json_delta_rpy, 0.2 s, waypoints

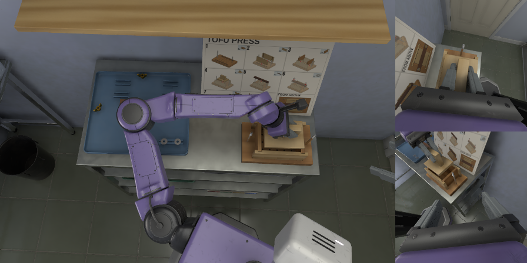R 507 -238 208, 22 73 -64, 96 -29 0, 94. L 494 28 158, 26 -58 -77, -91 -41 0, 26. Base. Camera 64 145 1048, 31 16 -94, 44 -90 -1

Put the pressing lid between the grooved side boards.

{"right": {"position": {"x": -0.3, "y": -0.1, "z": 0.2}}, "left": {"position": {"x": 0.6, "y": 0.1, "z": -8.1}, "rotation": {"roll": 0.0, "pitch": 0.0, "yaw": -0.5}, "grip": 0.00}}
